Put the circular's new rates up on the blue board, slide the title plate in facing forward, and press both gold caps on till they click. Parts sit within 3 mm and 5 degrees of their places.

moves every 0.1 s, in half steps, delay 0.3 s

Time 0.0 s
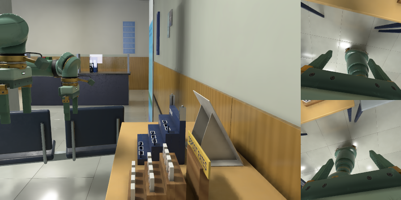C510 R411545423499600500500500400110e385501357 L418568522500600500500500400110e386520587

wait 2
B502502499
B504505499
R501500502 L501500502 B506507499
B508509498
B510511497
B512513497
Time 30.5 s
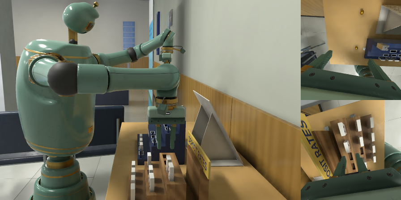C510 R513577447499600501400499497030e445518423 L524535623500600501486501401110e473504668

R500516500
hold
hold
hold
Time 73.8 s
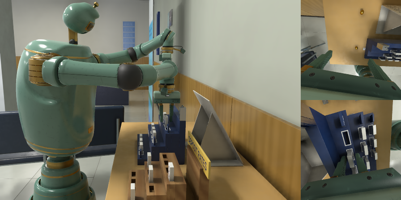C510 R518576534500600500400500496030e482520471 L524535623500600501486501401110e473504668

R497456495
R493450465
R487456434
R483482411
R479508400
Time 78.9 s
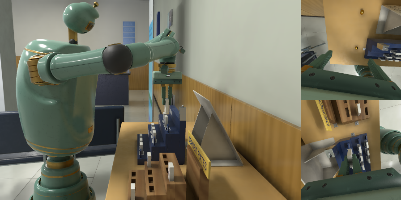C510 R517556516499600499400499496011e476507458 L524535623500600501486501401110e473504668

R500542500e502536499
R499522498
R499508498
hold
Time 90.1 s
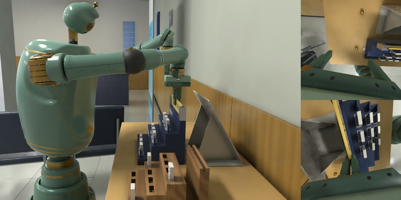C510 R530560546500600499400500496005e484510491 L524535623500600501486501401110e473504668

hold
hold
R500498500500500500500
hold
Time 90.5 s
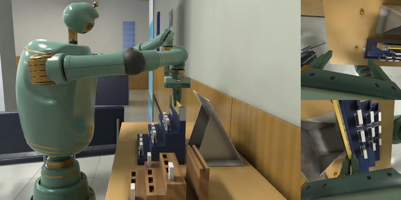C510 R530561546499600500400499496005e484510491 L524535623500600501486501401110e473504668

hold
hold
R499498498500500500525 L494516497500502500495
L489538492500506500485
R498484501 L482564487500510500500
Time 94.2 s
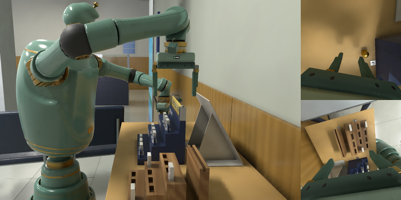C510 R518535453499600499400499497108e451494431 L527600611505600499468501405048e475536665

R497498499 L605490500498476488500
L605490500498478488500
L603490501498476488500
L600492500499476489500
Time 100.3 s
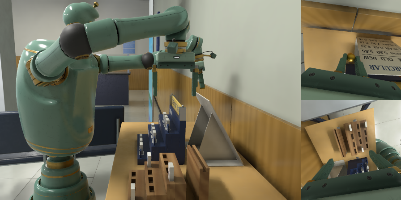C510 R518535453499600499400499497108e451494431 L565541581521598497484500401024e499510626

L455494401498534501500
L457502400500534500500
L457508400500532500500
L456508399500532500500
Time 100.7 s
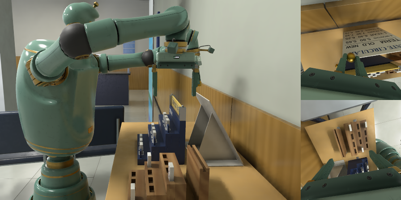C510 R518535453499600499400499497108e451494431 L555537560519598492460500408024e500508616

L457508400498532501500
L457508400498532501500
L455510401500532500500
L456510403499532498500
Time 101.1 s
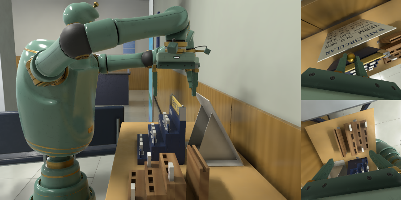C510 R518535453499600499400499497108e451494431 L545539538516598488439500421024e500509603

L459508408499530498500
L463508415500528500500
L471516434500522500500
L481524456499514498500
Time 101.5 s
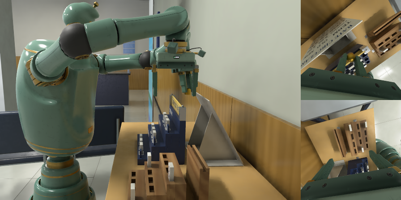C510 R518535453499600499400499497108e451494431 L536542517513598485422500437024e497510587

L489524481
L495518496
hold
L500502500
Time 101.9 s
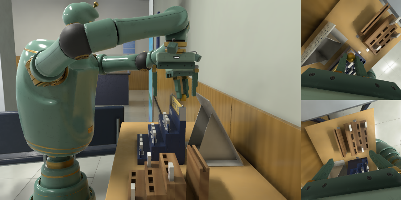C510 R518535453499600499400499497108e451494431 L531546506511598483415501447024e494512578

hold
hold
hold
hold
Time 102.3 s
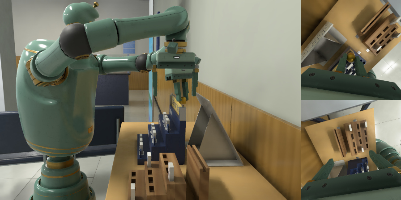C510 R518535453499600499400499497108e451494431 L531548506511598483415500447024e494513578

hold
L499504503
L500510504
L499510503
L498508501
L498508501
L498508501
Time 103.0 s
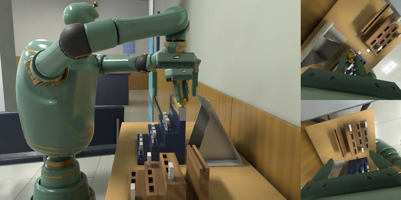C510 R518535453499600499400499497108e451494431 L531549507511598483415500447024e494514579

hold
hold
hold
L498504501
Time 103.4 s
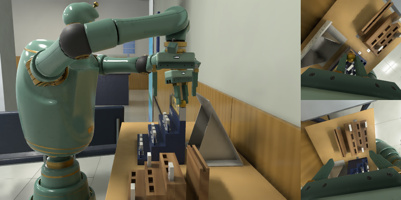C510 R518535453499600499400499497108e451494431 L531551507511598483415500447024e495515579

L498510501
L500510500
L500512500
L500514500
hold
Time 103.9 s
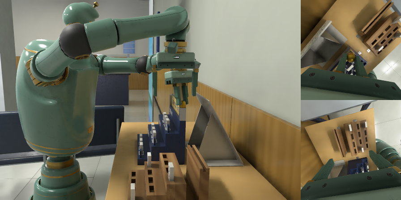C510 R518534453499600499400499497108e451494431 L531552507512598483415501447024e495516580

L498508501
L498502501
L498500501
L498496501
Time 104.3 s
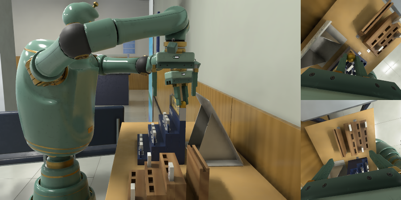C510 R518535453499600499400499497108e451494431 L531552507511598482415500447024e495516580

hold
hold
L498496501500500500523
hold
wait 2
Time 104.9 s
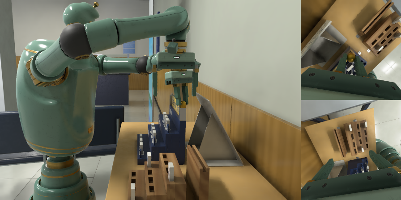C510 R518535453499600499400499497108e451494431 L531552507511598483415500447024e495516580

L500488500
L500468500
L496442509
L493418524500502500500
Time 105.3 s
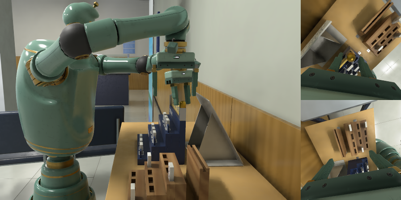C510 R518535453499600499400499497108e451494431 L531551507511598483415500447047e495515579

L491420550500506500500
L488446577500512500500
L486470596500518500500
L485486606501520502500
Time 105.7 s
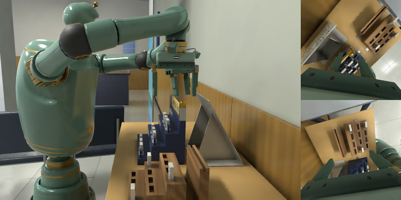C510 R518535453499600499400499497108e451494431 L531537510511598482415500448047e496507584

L481494608501520502500
L481496606501520502500e504516603
L481496608501520502500e497516599
L481498608501520502500e490512599
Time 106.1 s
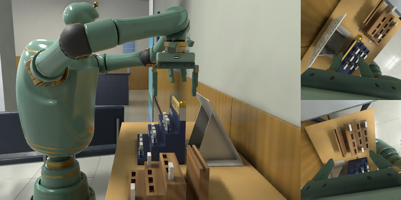C510 R518535453499600499400499497108e451494431 L528531531509598481409501459047e500508607

L481504608502520504500e481514599
L481510606502520504500e476518593
L481522604503520501500e471528589
L484538600503520501500e466540584
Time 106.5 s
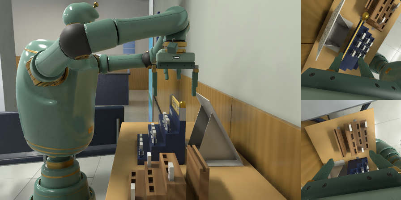C510 R518535453499600499400499497108e451494431 L525531554507598479404501473047e499511628

L484554593501520502500e462542580
L484568584501520502500e455544577
L487578573501514502500e456552561
L490586560501508502500e456562549
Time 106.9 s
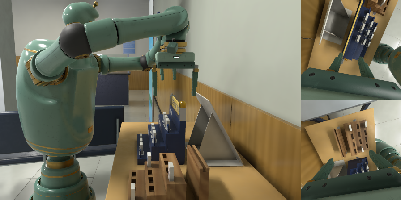C510 R518535453499600499400499497108e451494431 L522537576503598479401501487047e491519647

L492594548e458566536
R500500500 L494600540e458568527
L496600530502500499500e460564519
L495604523e461564512
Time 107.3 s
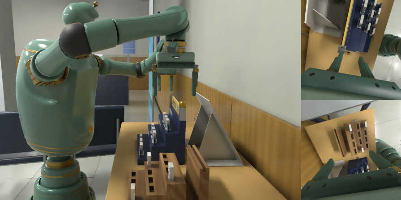C510 R518535453499600499400499497108e451494431 L519554591500598478400500497047e482532659

L496604518e463562504
L498604513e465562499
L498598508e468556492
L498586505
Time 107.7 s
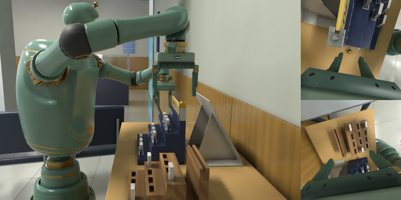C510 R518535453499600499400499497108e451494431 L519577597500598479400500497047e473546662

L498564501
L500540500
L500520500
L500508500
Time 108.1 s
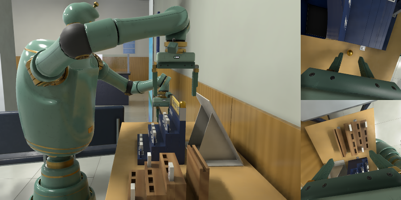C510 R518535453499600499400499497108e451494431 L518597598500598479400500497047e467557660

hold
hold
hold
hold
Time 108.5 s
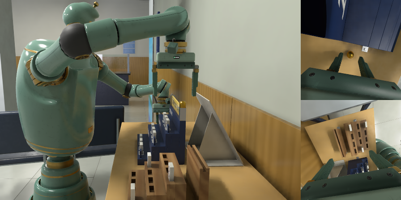C510 R518535453499600499400499497108e451494431 L519601598501598479400500497047e467558660

L500510500
L500522500
L497532499
L500532500
L500526500
L500516500502498499460
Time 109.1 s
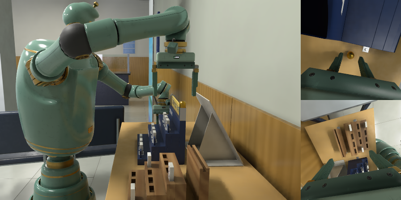C510 R518535453499600499400499497108e451494431 L519605598501598479400500497047e466560659

L498508501502498499460
L498502501500500500460
L497500499500500500490
L500500500500500500490
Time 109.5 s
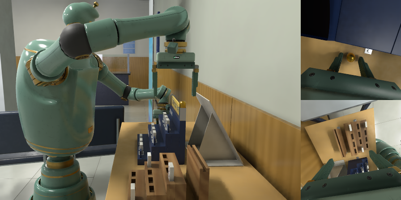C510 R518535453499600499400499497108e451494431 L519610598501598480400500496030e465562658

L500500500500500500490
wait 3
L498482501
L497458499
L499430498
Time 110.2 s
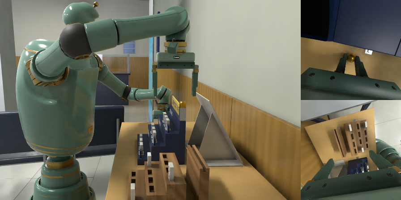C510 R518535453499600499400499497108e451494431 L519610598501598479400500496024e465562658

L500410500e526460511
L501400497e530454509
L501398497e532446508
L503398496e532442505
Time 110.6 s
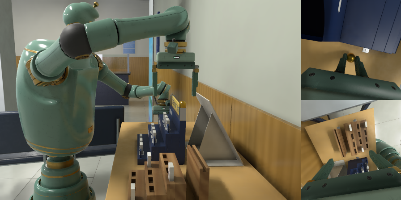C510 R518535453499600499400499497108e451494431 L519599598501598480400501496025e468555661

L502398495
L502398492
L506398490
L510400485498502501500
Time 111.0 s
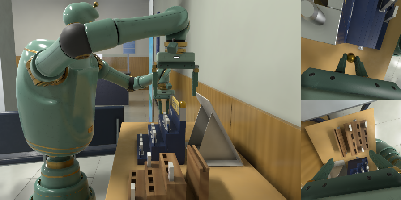C510 R518535453499600499400499497108e451494431 L519577597501598480400501496025e475543662

L515404478
L525420466
L532442458
L530474459e534486454
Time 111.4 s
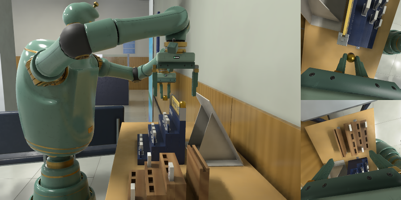C510 R518535453499600499400499497108e451494431 L521555595501598479400500497025e483528659

L523496467e525506462
L513510482
L504512495
L500508500
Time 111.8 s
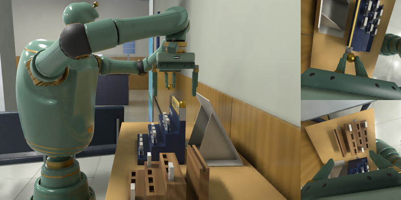C510 R518535453499600499400499497108e451494431 L527545586500598480400499497025e490524650

L498502501500500500500
hold
hold
hold
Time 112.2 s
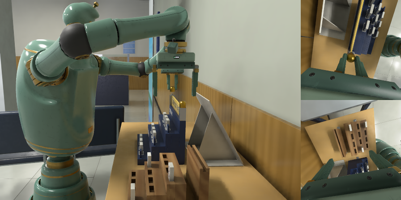C510 R518535453499600499400499497108e451494431 L528547585501598479400500497024e490526649

hold
L500500500
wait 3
L498506501
L498512501
L498512501
L498510501
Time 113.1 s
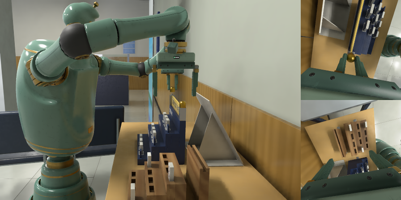C510 R518535453499600499400499497108e451494431 L529548585501598479400500497024e490526649

L498508501
L500506500
L500504500
hold
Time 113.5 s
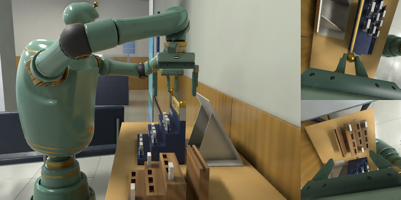C510 R518535453499600499400499497108e451494431 L528550585500598479400500497024e489528649

hold
hold
L498504501
L498508501
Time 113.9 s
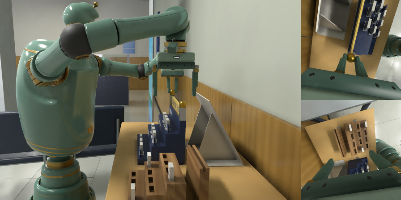C510 R518535453499600499400499497108e451494431 L529551585500598479400500497024e489528649

L498510501
L498514501
hold
hold
L500508500
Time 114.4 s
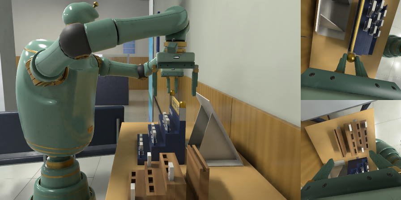C510 R518535453499600499400499497108e451494431 L528552585501598479400500497025e489529649

L500504500
L500500500
L498498501
hold
L498496501
hold
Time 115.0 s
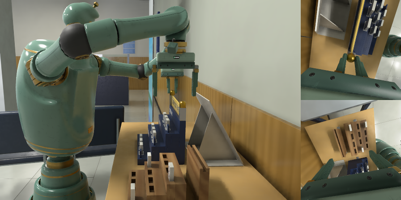C510 R518535453499600499400499497108e451494431 L528552585501598479400500497025e489529649

hold
L498498501
hold
hold
hold
L498498501500500500523
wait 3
L500492500
